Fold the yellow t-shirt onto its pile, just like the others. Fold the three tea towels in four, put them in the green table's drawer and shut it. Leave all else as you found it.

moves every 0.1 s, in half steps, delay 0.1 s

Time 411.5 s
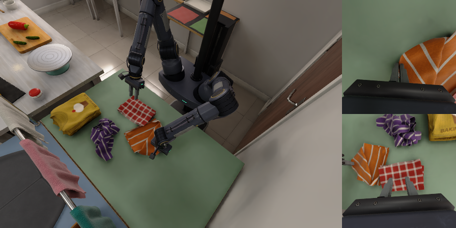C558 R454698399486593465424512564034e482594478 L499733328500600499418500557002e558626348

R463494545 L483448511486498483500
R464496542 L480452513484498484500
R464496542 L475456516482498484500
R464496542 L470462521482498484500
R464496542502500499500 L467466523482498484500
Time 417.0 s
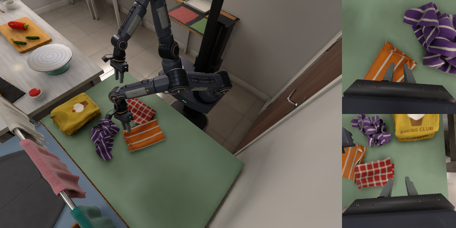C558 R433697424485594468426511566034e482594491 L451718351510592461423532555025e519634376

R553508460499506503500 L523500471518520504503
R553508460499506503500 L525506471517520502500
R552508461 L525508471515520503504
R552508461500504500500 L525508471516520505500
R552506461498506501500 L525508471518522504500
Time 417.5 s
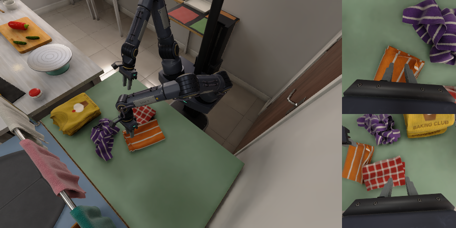C558 R446699414482593469428510569034e482594486 L456719344500597474433519572029e529631364

R553508460499506503500 L524506469518522504500
R554508462499506503500 L524506469515520503500
R554508462 L525506471515520503500
R550508462498506501500e519494451 L524508473516520505503
R552508461498506501500 L525508471518520504500
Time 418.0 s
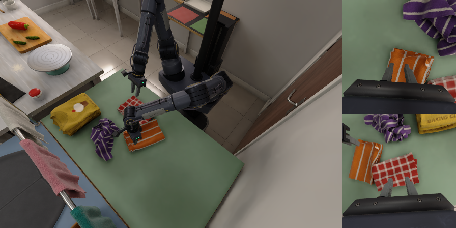C558 R459702404480593469431509572034e484592476 L462721336494599489448506585029e538634353

R550506462499506503500 L524506473515520503500
R532504478 L516504482510514501500
R512502493
R501500502
hold
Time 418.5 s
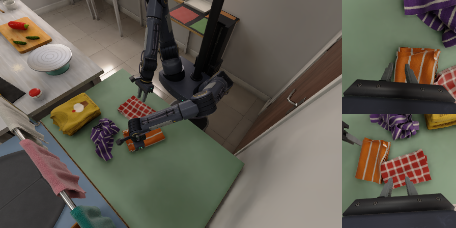C558 R467703398477593470434508574034e488592469 L466723331491600500458497591032e542637349

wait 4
L501498502
R499498503
hold
hold
L501498502
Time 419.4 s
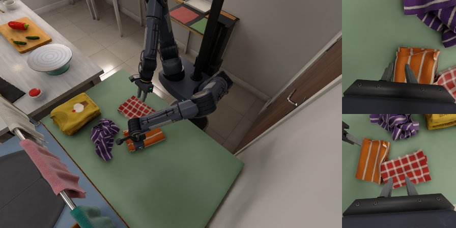C558 R466703398477593470434508574034e488592469 L465723331491600499458497591032e542637349

R505500497
R520508478500504500500
R536514453502508499500
R545518441502510499500
R546518439500512500500
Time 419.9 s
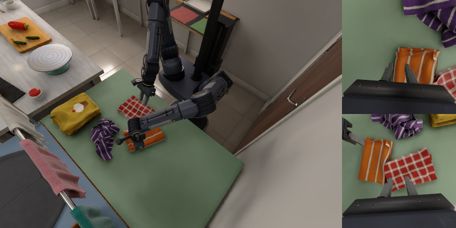C558 R472706390476593472437508577034e492593459 L465723331491600499458497591032e542637349

R545518439500512500500
R545518441500512500500
R545518441500510500500
R546518439500510500500
R543518440502510499500
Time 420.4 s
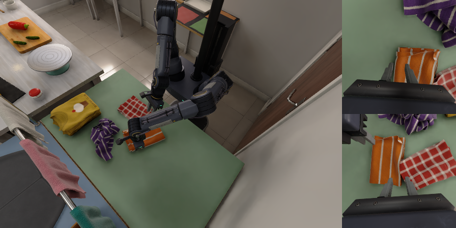C558 R484711374473593475446507584034e503598441 L465723331491600499458497591032e542637349

R544518442502510499500
R542520443501510502500
R542522443501510502500
R541526441502510504500
R539528442505508504500
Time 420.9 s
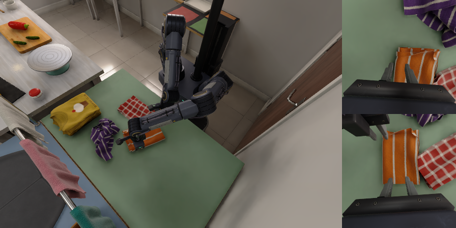C558 R494717358470593480454505588034e512607427 L465723331491600499458497591032e542637349

R538530445506508506500
R536528449506508506500
R523518467
hold
hold
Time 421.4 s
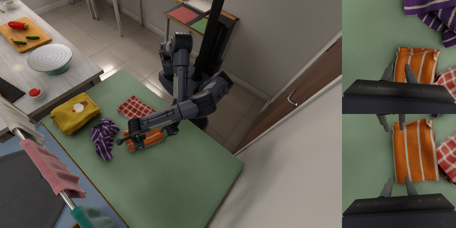C558 R501722348466593485458499591034e519617417 L466723331491600499458497591032e542637349

hold
hold
hold
hold
hold
R499498503
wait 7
R499516503 L500514504
R497532504 L498532505
